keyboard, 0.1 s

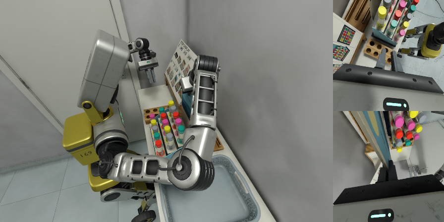R 73 400 510, -12 85 52, -97 1 -24, 4. L -122 485 748, 18 86 -48, -90 -5 -43, 16. Base. Camera 791, -5 70 71, 100 8 0

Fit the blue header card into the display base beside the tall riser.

R> a9 f12 w11 x4 L> a6 w9 k1 e2 l1
